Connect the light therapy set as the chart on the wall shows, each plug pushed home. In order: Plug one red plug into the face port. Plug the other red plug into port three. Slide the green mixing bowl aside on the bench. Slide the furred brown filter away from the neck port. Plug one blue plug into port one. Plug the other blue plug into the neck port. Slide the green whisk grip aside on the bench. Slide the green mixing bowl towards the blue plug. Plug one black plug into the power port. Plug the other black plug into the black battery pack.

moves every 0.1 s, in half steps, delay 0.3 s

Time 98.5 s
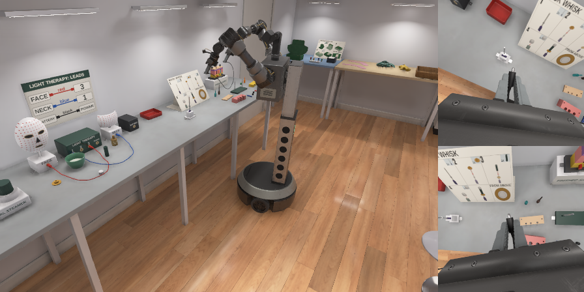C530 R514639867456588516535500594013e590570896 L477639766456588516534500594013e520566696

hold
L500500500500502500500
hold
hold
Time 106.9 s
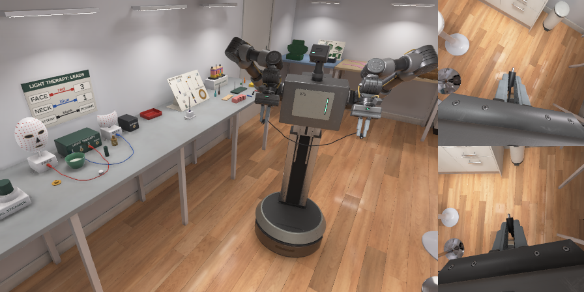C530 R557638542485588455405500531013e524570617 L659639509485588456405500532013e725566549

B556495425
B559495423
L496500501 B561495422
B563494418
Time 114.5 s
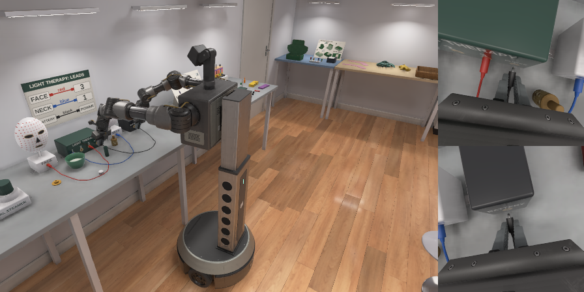C530 R351724698464590524555500583013e429634698 L308724633464590524555500584013e370636572

R491498504 L490498506
R487500509 L485498508501500502500e505520512
R482500512501500502500 L480500511
R477500515503500505500 L475500514
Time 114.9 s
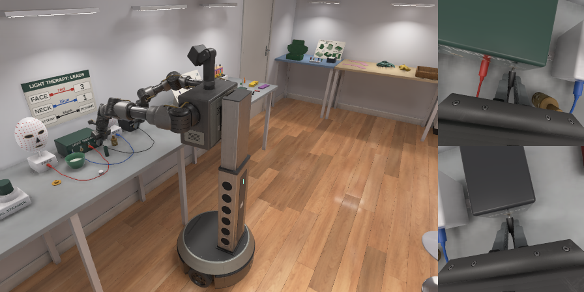C530 R350724699463590524555500583013e429634697 L307724634463590524555500583013e371637574

R475500516 L475500514
hold
R488502507501500502500 L488500507
R493500502499500502500 L493500502
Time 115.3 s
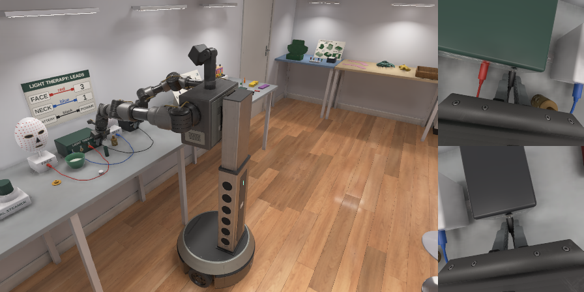C530 R349724700463590525555500583013e428636695 L305724635464590524555500583013e373641578

R498500501500500500500 L498500499499500502500
R500500500 L501500498500500500500
R500500500500500500500 L501500498
R500500500
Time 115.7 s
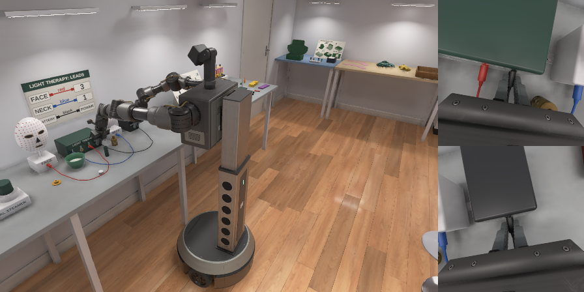C530 R348724701463590524555500583013e428636695 L305724635463590524555500583013e373641578

hold
hold
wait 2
L499500496
hold
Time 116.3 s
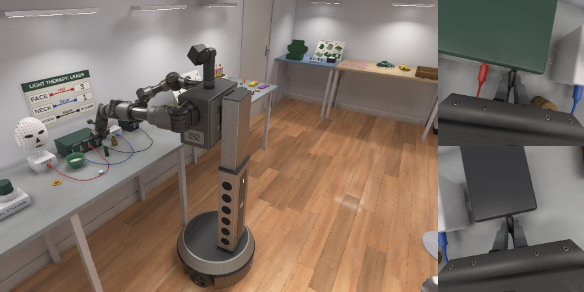C530 R348724701463590524555500583013e428635695 L305724635463590524555500583013e372640576

hold
R500500500500500500521 L499500496499498498521
hold
hold
R501500498
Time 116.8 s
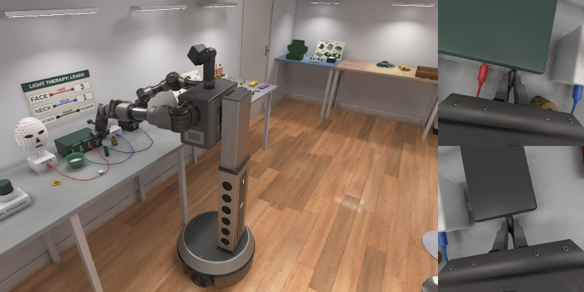C530 R348724701463590524555500583013e428635695 L305724635463590525556500583013e372640576

hold
hold
R505490497 L505490497
R512474493 L512472493
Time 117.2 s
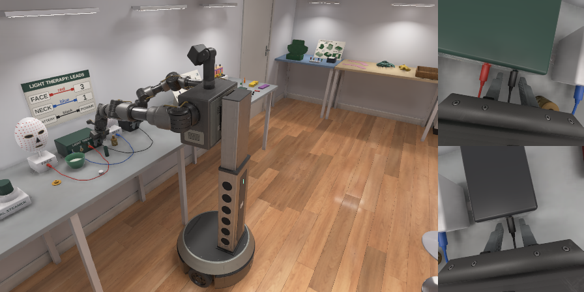C530 R348724700463590524555500583034e428635695 L305724634464590524555500584034e372640577

R522446487 L523444485
R532420480 L534420480
R540402474 L540404474
R545396471 L545398473
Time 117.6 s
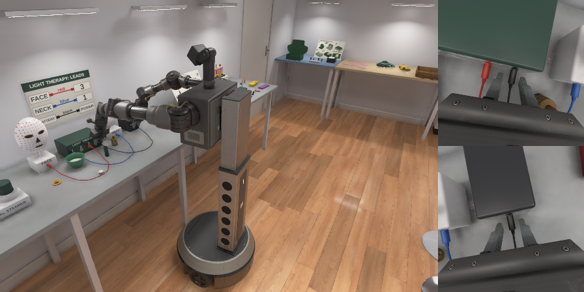C530 R350721700463590524555500583034e429633696 L306721634464590524555500584034e371638575

R545396473 L545396471500500500500
R545398471e528420510 L545396471e506416448
R545398471e530420504 L545396473
R545396471e531422500 L547396471
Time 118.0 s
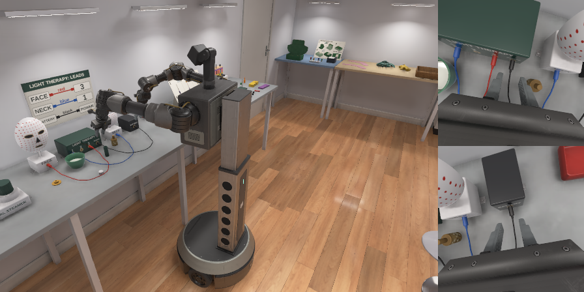C530 R358701694463589524555500584034e433619702 L314702629463590524555500584034e367622562

R547396471e532422496 L547396471
R548396469e537408485 L546396469
R546396469e545394473 L545398471
R545400471e547404471 L545400471
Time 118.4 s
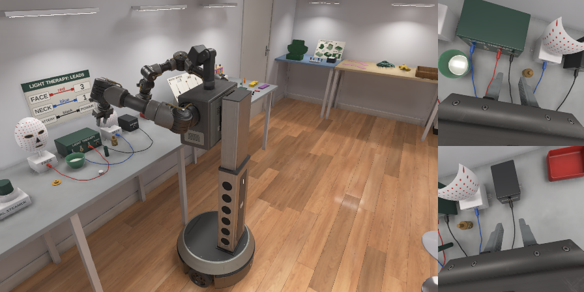C530 R367681688463589524555500584034e440603704 L323681623463590524555500584034e369606551

R540412474e542424474 L540414476
R530436481e535442476 L530434481
R515460490e524458480 L517460490
R505484497 L507482496
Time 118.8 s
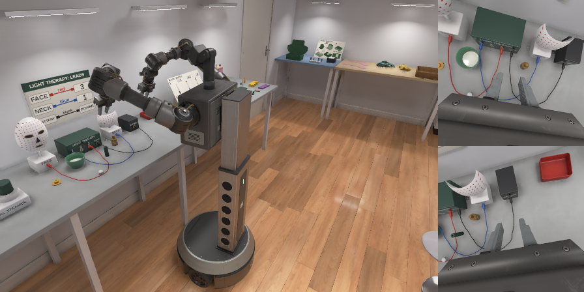C530 R375662683463589524555500584034e448584700 L331662618463590524555500584034e374592543

R501494498
R500500500
hold
hold
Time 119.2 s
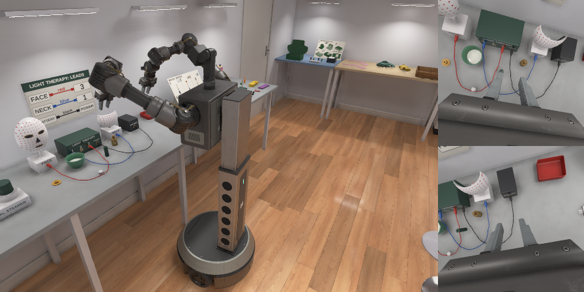C530 R379653680463590524555500583034e454575697 L336653615463590524555500584034e377586539

hold
hold
hold
R498500499 L499500502
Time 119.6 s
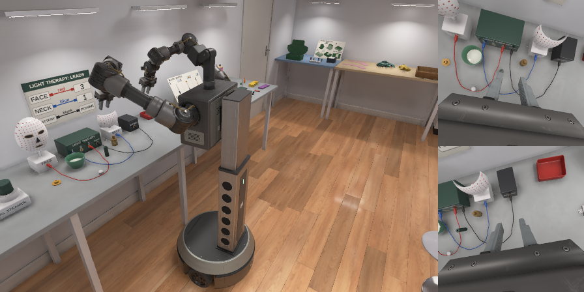C530 R379653680463590524555500583034e454575697 L336653615463590524555500584034e377586539

R498500499 L499500502
L499500502
hold
hold
hold
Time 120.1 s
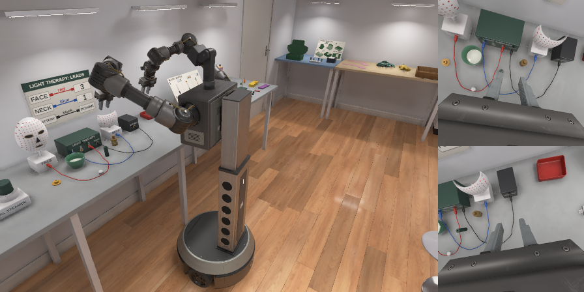C530 R379653680463590524555500583034e453575696 L336653615463590524555500584034e377586540

hold
hold
hold
hold
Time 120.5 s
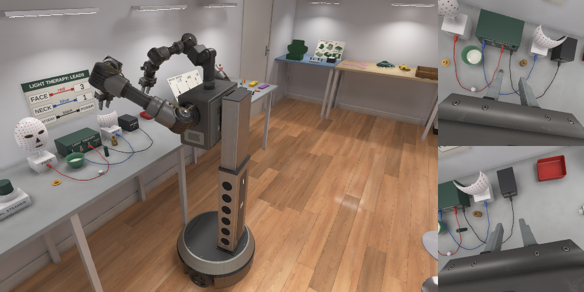C530 R379653680463590524555500583034e453575696 L336653615463590524555500584034e377586540

hold
hold
hold
hold
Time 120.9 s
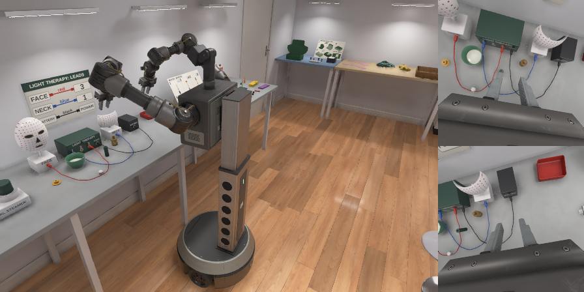C530 R379653680463590524555500583034e453575696 L336653615463590524555500584034e377586540

done
